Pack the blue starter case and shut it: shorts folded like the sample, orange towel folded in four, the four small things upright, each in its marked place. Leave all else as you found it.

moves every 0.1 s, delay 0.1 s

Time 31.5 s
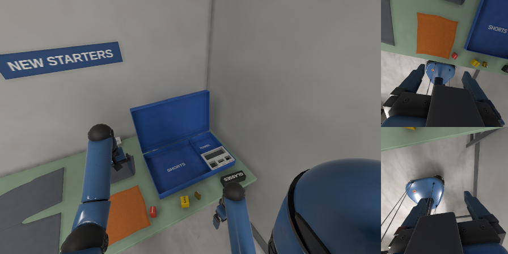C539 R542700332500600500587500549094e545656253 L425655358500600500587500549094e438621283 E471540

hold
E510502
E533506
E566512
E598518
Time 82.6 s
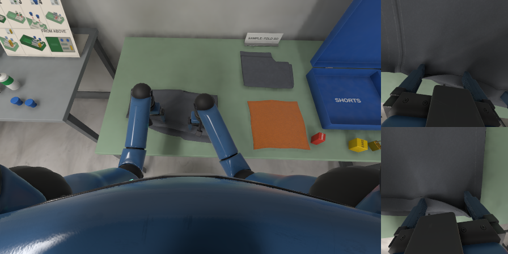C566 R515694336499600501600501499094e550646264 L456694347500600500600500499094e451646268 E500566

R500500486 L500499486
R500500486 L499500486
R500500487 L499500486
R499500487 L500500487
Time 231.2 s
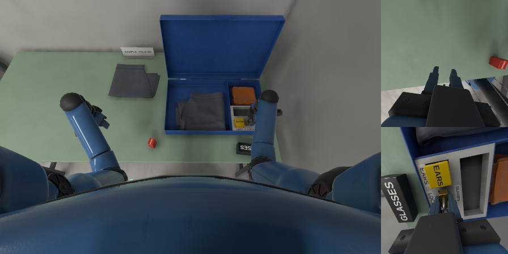C566 R585710353499600500500500600020e565644276 L397688338500600508594503466029e438645266 E500566

R500505500
R500503500
R500501500
hold
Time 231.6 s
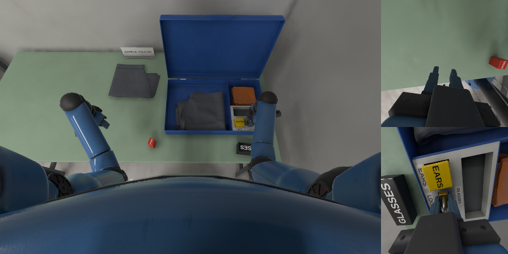C566 R585711353500600500500500600020e565643277 L397688338500600509594503466029e438645266 E500566

hold
R500501500500500500515
R500498500
R500488500
R500476500
R500469499
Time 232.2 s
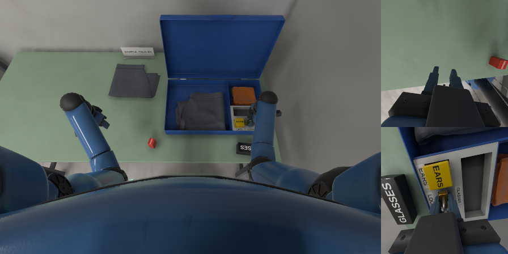C566 R585708353500600500500500600033e565644276 L397688338500600508594503466029e438645266 E500566

R500470499
R500481500
hold
hold
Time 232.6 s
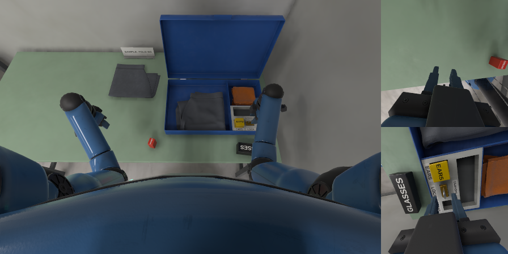C566 R585698353500600500500500600035e565644276 L397688338500600509594503466029e438645267 E500566

R500500500
R497500499500501500500
R482500496500507500500
R467500494500513500500
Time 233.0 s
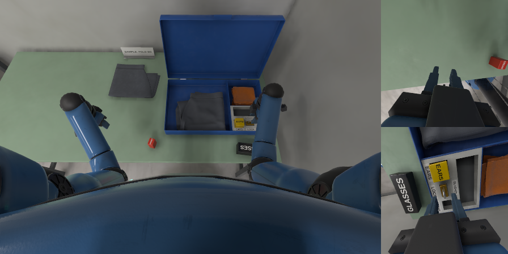C566 R583698353500600500502500600035e563644275 L397688338500600508594503466029e438645266 E500566

R460499493500516500500
R459500492500517500503
R459500493500516500500
R459500493500516500504
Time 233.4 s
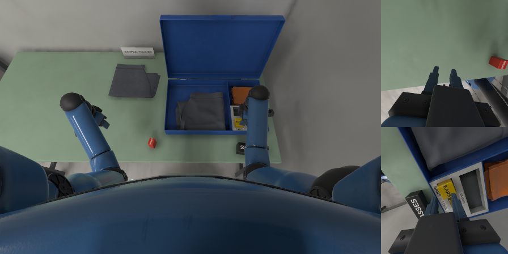C566 R566698350500600500526500597035e559646270 L397688338500600508594503466029e438645266 E500566

R460500493500516501500
R460501493500516501500
R460500493500517500500
R459500493500517500500
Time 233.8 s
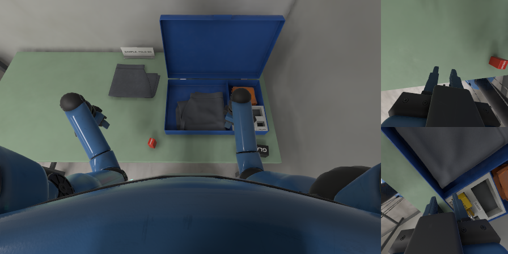C566 R548698347500600500549500587039e555646267 L397688338500600508594503466029e438645266 E500566

R459500493500516501503
R460500493500516501500
R460500493500517501500
R460500493500517501500
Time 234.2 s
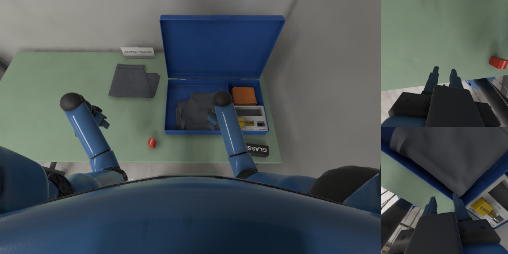C566 R530698343500600500569499572042e552646267 L397688338500600508594503466029e438645266 E500566

R459500493500516501500
R459500493500516500500
R460500493500516500503
R460500493500517501500
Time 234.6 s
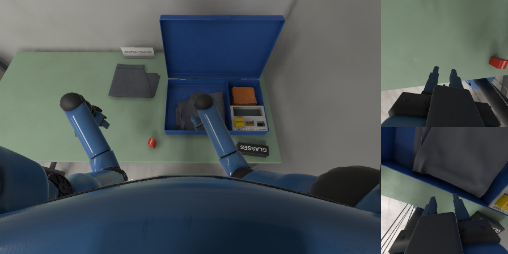C566 R511698340501600500585499553042e547645269 L397688338500600508594503466029e438645266 E500566

R460500493500517501500
R460500492500516500500
R459499493500516501500
R459499493500516501500
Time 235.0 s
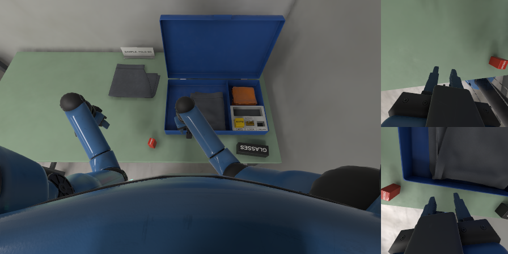C566 R493699336501600500596499529045e540643272 L397688338500600508594503466029e438645266 E500566

R460500493500516500500
R460500493500517500504
R459500493500517501500
R461500493500515501500
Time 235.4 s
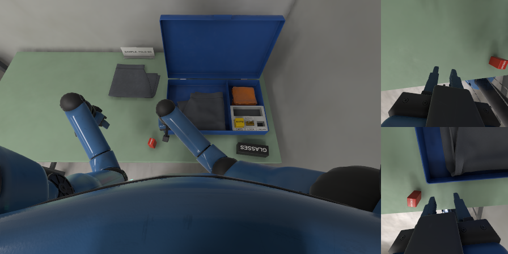C566 R475699333501600500600499504045e530639276 L397688338500600508594503466029e438645266 E500566

R468503492500512501500
R475506492500509501500
R478508491500508500500
R478508491500508500500
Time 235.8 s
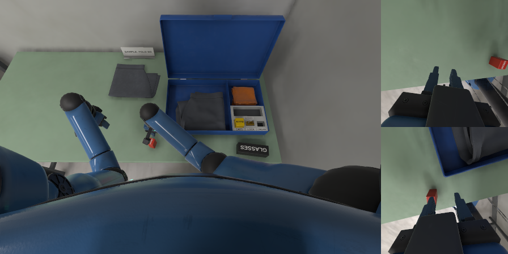C566 R462701329500600500599500487049e522635278 L397688338500600508594503466029e438645266 E500566

R477508492500507501500
R479507492500506501500
R488504495500504500500
hold
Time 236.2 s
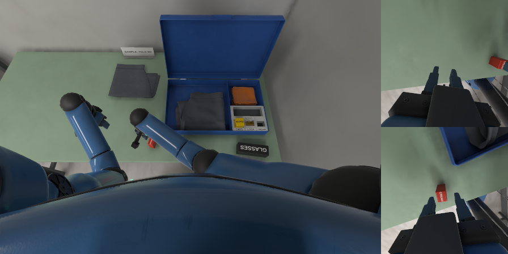C566 R452704326500600500597500476049e516632279 L397688338500600508594503466029e438645266 E500566

R500500499
hold
hold
hold
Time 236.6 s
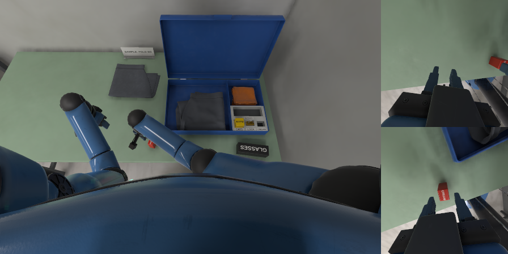C566 R452704326500600500597500476049e516632279 L397688338500600508594503466029e438645266 E500566

R499509500
R498517500
R498517499
R499512500
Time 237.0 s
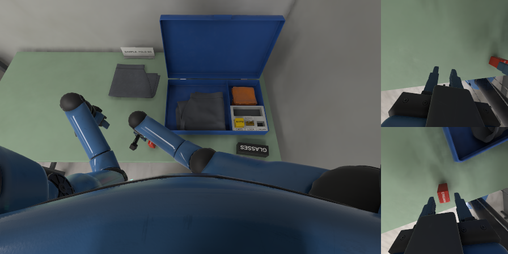C566 R452709326501600500597499476049e514630280 L397688338500600509594503466029e438645266 E500566

R500510500
R500510500
R500510500
R500509500
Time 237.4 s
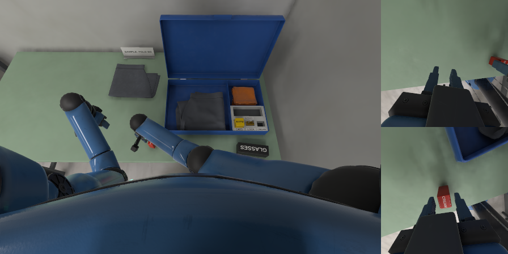C566 R451714326500600500597500476049e512629282 L397688338500600509594503466029e438645266 E500566

R500506500
hold
hold
R501499499500500500460
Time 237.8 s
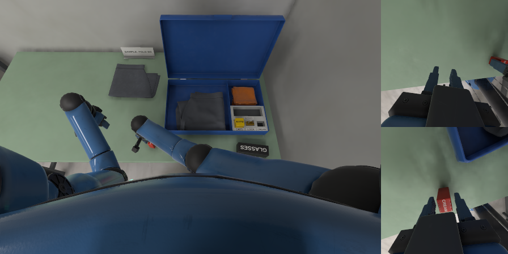C566 R451716326500600500597500476049e512628282 L397688338500600508594503466029e438645266 E500566

R501500499500500500460
R500500500500500500460
hold
hold
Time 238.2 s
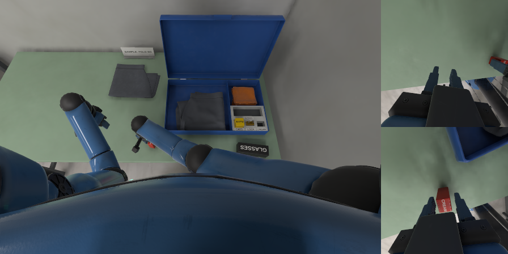C566 R451716326500600500597500476042e512628282 L397688338500600508594503466029e438645266 E500566

R500500500500500500465
hold
hold
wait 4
R501491500
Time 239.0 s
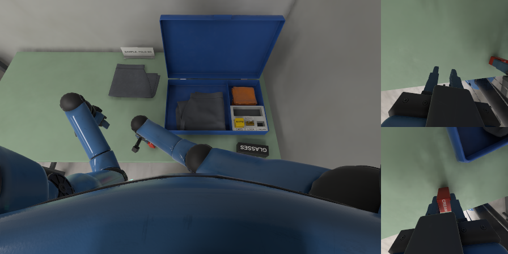C566 R451716326500600500597500476029e512628282 L397688338500600508594503466029e438645266 E500566

R502481500
R502478500
R504478501
R515476503500496500500
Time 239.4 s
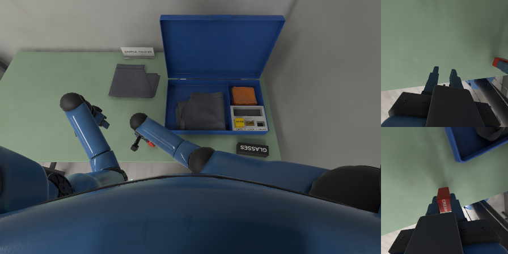C566 R452709326500600500597500476029e516632280 L397688338500600508594503466029e438645266 E500566

R527473504500493500500
R534472504500491500500
R535473504500490500500
R535483503500489499500
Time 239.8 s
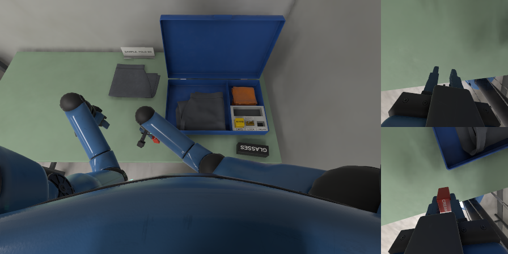C566 R464697327499600501599501487029e527639275 L397688338500600508594503466029e438645266 E500566

R535494502499488499500
R535499502499488499500
R535499502500488500500
R535498502500487500500
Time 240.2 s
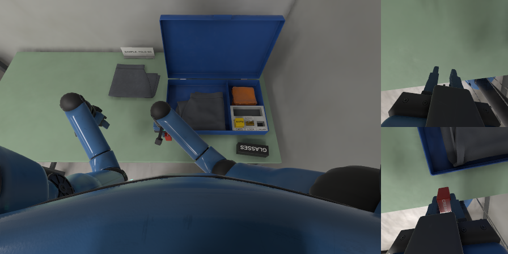C566 R479694329500600500600500505029e537643271 L397688338500600508594503466029e438645266 E500566

R535498502500487499500
R534498502500487499500
R534498501500487500500
R534498502500488500500
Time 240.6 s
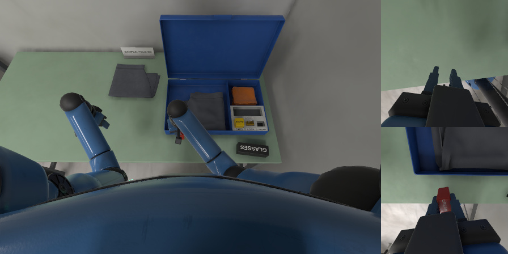C566 R495693330500600500597500525029e544645267 L397688338500600509594503466029e438645266 E500566

R535498502500488500500
R535498502500487499500
R535498502501487499500
R534498502500488500500
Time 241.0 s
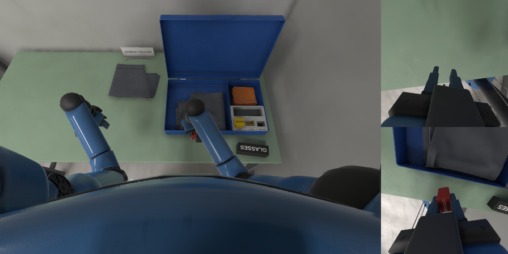C566 R510692331500600500590500544029e550647262 L397688338500600508594503466029e438645266 E500566

R534498502500488500500
R534498502500487499500
R535498501500487499500
R535497501500487500500
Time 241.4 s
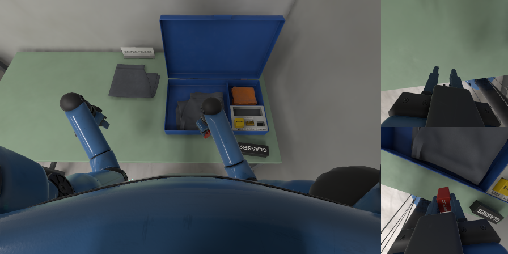C566 R526691332500600500580500560029e554648258 L397688338500600509594503466029e438645266 E500566

R534497502500487500500
R534498502500487499500
R534498502500487499500
R534498502500487500500
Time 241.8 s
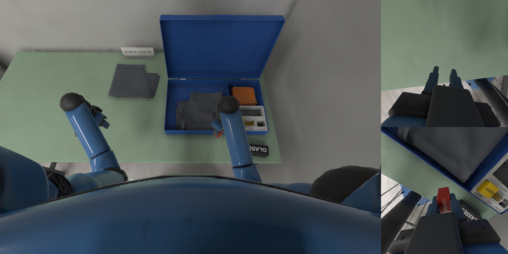C566 R541690333500600500566500575029e556648256 L397688338500600509594503466029e438645266 E500566

R535498502500488500500
R535498502500488499500
R534498503500487499500
R534499507500487499500
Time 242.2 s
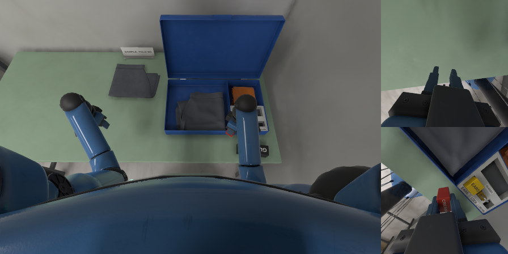C566 R556690334500600500551501586029e558648256 L397688338500600509594503466029e438645266 E500566

R533501512500488500500
R533502514501489500500
R533502514501489499500
R533502514500488499500
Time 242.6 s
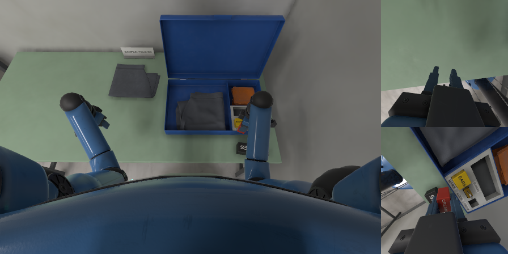C566 R571690339499600500534500594029e560647263 L397688338500600509594503466029e438645266 E500566

R533501514500488500500
R533501514500488500500
R533502514500488499500
R533502514500489499500
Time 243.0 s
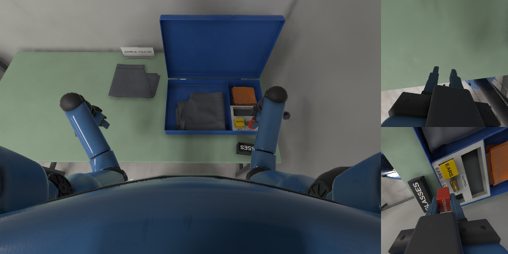C566 R586691346499600500516500599029e565645271 L397688338500600509594503466029e438645266 E500566

R532502514500489500500
R522507510501493500500
R510513506501497500500
R504515504500498499500
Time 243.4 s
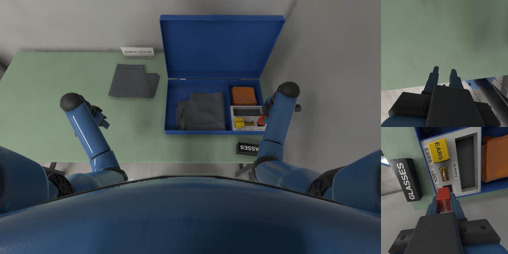C566 R597694351499600500503500600029e569643277 L397688338500600508594503466029e438645266 E500566

R504514504500498499500
R505515504
R505515504500499500500
R503509502
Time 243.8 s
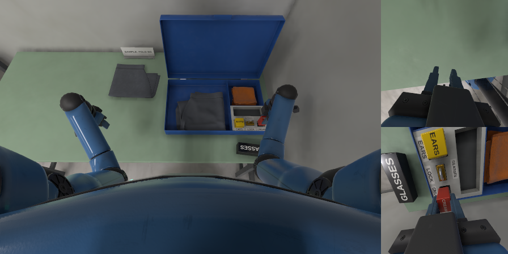C566 R600701353500600500500500600029e570642279 L397688338500600509594503466029e438645266 E500566

hold
hold
hold
hold
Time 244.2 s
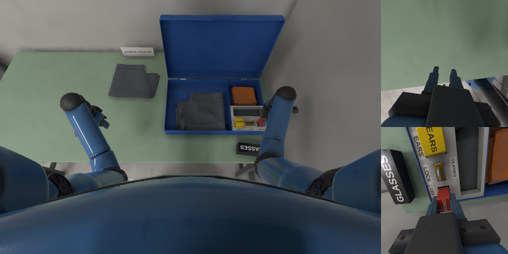C566 R600703353500600500500500600029e570642279 L397688338500600508594503466029e438645266 E500566

R499500501
R499500501
R499500501
R499501500
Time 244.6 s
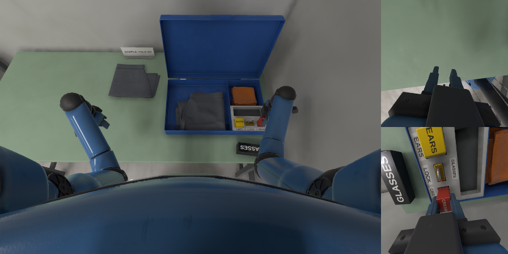C566 R600703353500600500500500600029e570642279 L397688338500600508594503466029e438645266 E500566

R500503499
R500504499
hold
hold
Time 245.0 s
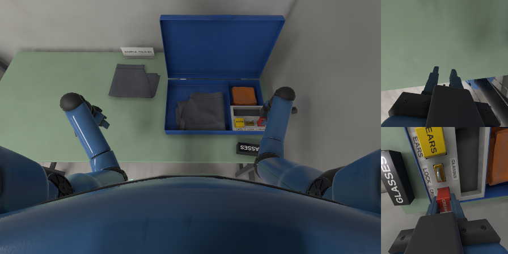C566 R600704353500600500500500600029e570642280 L397688338500600508594503466029e438645266 E500566

R500500500
hold
R500500500
R500502500
R500505500
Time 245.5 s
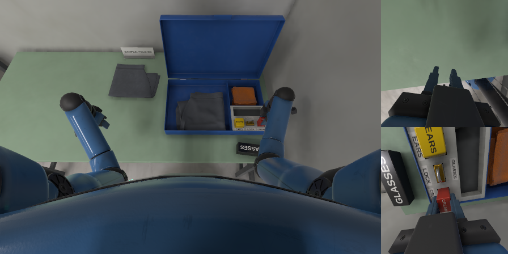C566 R600705354500600500500500600029e570642280 L397688338500600508594503466029e438645266 E500566

R500507500
R500507500
R500506500
R500506500
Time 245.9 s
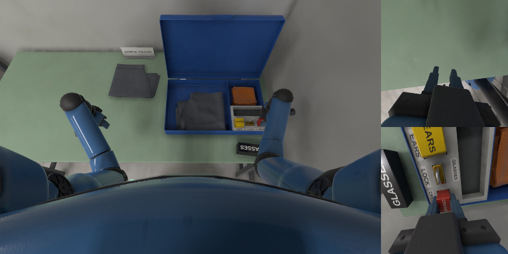C566 R600708354500600500500500600029e570642280 L397688338500600508594503466029e438645266 E500566

hold
R500501499
hold
hold
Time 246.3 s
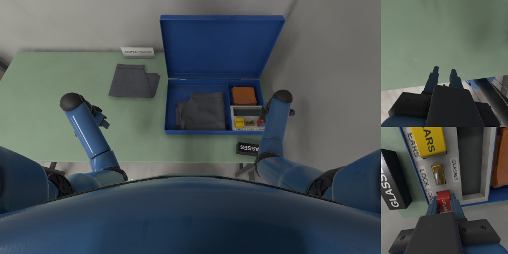C566 R600709354500600500500500600029e570642280 L397688338500600509594503466029e438645266 E500566

R500501499500499500513
R500499499
R500490499
R500480500
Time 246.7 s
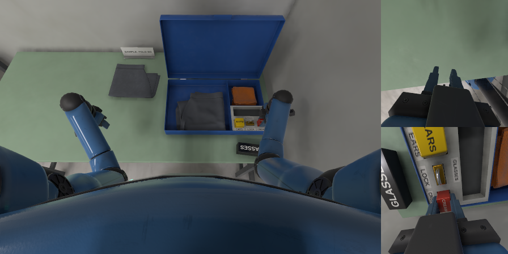C566 R600707353500600500499500600029e570642279 L397688338500600508594503466029e438645266 E500566

R500475500
R500476500
R500485500
R500495500
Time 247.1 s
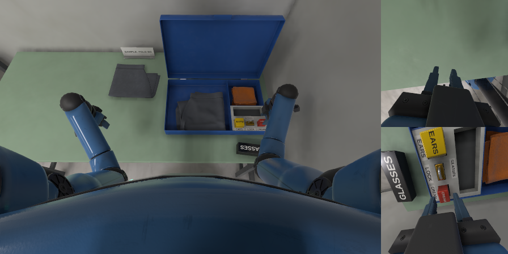C566 R600698354500600500499500600042e570642279 L397688338500600509594503466029e438645266 E500566

hold
hold
R494501485500502500511
R488501470500503500523
R485502464500503500500
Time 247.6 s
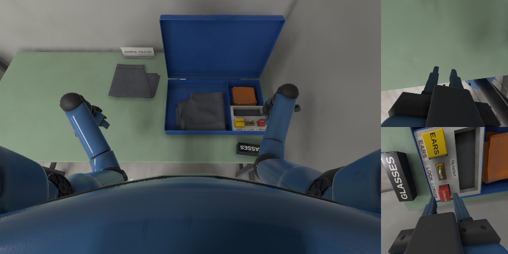C566 R598698349500600500501500600042e567644272 L397688338500600508594503466029e438645266 E500566

R485502465500503500534
R485502465500503500500
R486503467500503500500
R489507473499503500500
